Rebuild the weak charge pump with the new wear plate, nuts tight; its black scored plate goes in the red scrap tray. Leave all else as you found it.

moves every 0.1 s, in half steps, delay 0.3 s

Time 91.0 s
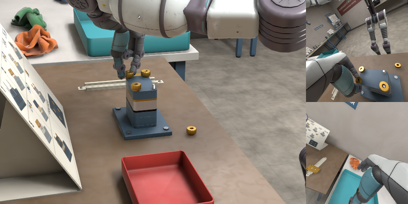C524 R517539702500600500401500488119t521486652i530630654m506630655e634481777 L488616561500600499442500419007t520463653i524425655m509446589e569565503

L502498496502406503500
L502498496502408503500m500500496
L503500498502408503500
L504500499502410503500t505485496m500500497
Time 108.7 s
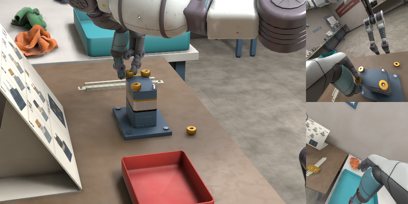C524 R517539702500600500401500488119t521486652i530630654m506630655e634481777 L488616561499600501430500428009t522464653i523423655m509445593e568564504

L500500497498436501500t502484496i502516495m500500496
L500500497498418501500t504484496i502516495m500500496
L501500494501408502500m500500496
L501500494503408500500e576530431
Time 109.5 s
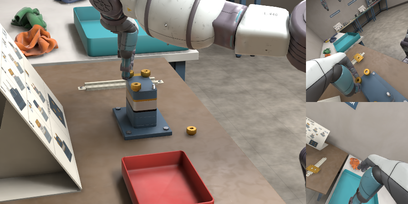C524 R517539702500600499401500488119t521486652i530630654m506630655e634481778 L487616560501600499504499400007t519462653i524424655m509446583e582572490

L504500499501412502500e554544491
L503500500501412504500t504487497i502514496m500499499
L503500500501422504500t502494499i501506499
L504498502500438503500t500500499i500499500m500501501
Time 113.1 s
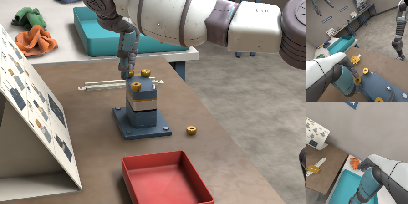C524 R517538702500600500401500488119t521486652i530630654m506630655e634481778 L487616561501600499497499400007t520463653i524424654m509446584e583572490

L504500499502410503500m500499497
L506500501502410503500e555548493
L504500502501410504500t503488497i501511497
L504500502500424503500t501496499i500504499m500500501
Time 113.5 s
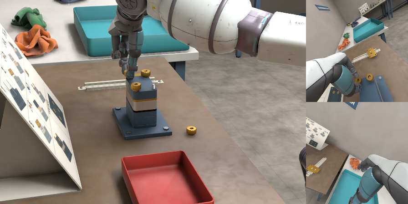C524 R517538702500600499401500488119t521486652i530630654m506630655e634481778 L487616560501600499558499419007t520462653i524424654m509445580e595576481

L502498503500442503500t501501500i500500499m500501502
L502498503500466503500i500500499
Lt501501500i500499500
L500500500
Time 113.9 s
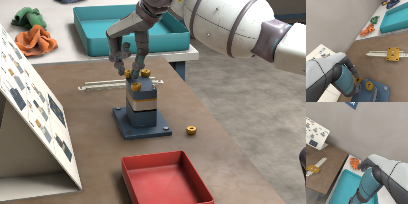C524 R517538702500600500401500488119t521486652i530630654m506630655e634481777 L488615560500600500591500459009t519464653i523423655m509445580e602584482

Lt501502500i500498500
Lt501503500i500497500
hold
L500500500500514500500m500500504
L498500501499538498500t501500500i500499500m500500508
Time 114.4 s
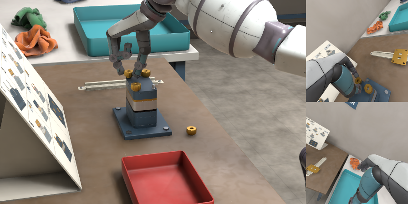C524 R517538702500600500401500488119t521486652i530630654m506630655e634481777 L488615560499600500594501465012t520466653i523421654m509446581e602585483

L497500500499562498500i499499500m500500508
L498500501502578499500m500500506e475460487
L497498500502586499500i499499500
L497498500502590499500i500499500m500500503
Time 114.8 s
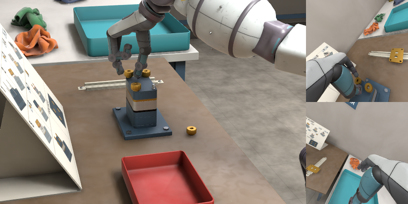C524 R517538702500600500401500488119t521486652i530630654m506630655e634481777 L488616560500600499586500449015t521468653i523418654m509446587e600582481

L497498502503594498500
L498500504502600496500
L498498504500604497500t500499500
L500498503500608497500t500496500i500503500
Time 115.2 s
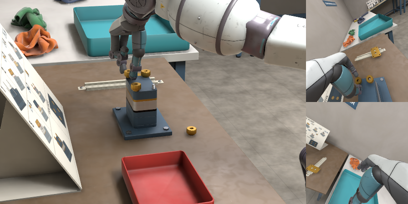C524 R517538702500600500401500488119t521486652i530630654m506630655e634481777 L488616560499600499541500409015t521467653i523417655m509446592e592576484

L501500504499608498500t500495500i500504500
L501498504499594498500
L501498504498576497500t500501500i500504500
L501498502498546497500i500504500
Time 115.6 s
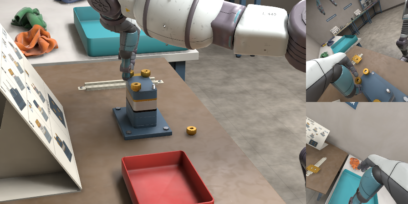C524 R517538702500600500401500488119t521486652i530630654m506630655e634481777 L488616560499600501469500405013t521465653i523418655m509446592e576569497

Li500504500
L500498497497490500500i500504500e501496492
L499500498499468498500t501495499i501504499
L499500496500442500500t501488498i501510497m500500497
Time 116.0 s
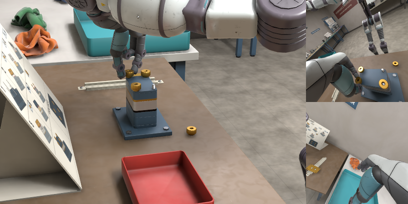C524 R517539702500600500401500488119t521486652i530630654m506630655e634481777 L488616561499600501430500428011t521465653i523422655m509446592e568565505

L499502496500420500500t502483496i503515495m500501496
L499500496500410500500m500500496
L500500497501408502500t503484496i503516495m500500496e574530432
L502500496502406503500i502516495m500500496
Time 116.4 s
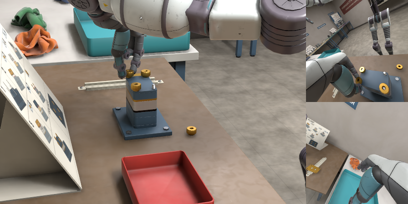C524 R517539702500600500401500488119t521486652i530630654m506630655e634481778 L488615561500600500453500412007t520463653i524424655m509446591e575569498

L502498496502406503500m500500496
L502500496502408503500
L503500498502410503500t505485496m500500496
L503500500502410503500e556542484
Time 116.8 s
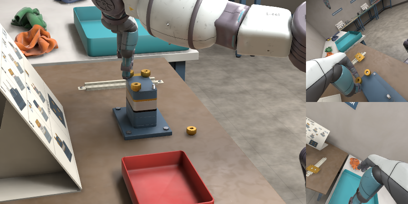C524 R517538702500600499401500488119t521486652i530630654m506630655e634481778 L487615560500600499517499401006t519462653i524424655m509446585e589574485

L503500500501410502500t505486496i502514495e546554504
L503500500501420502500t502494498i501506498m500500501
L503498500500434503500t499500500i501500500m500500502
L502498503500458503500t500501500i500499500
